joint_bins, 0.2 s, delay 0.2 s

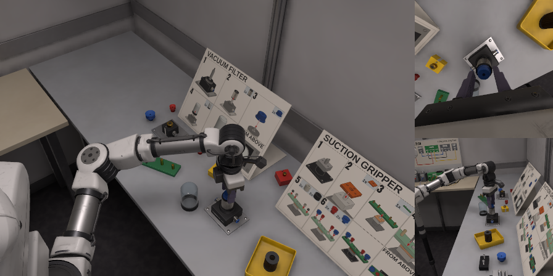R joints -77 100 77 95 -101 -102 160, 696 250 119, 1 0 -100, 0 -100 0, 40. Torso joints 531. Camera 447 -354 1010, 20 67 -71, 96 -28 1

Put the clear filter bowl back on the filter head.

128 131 125 126 125 125 124 173 128
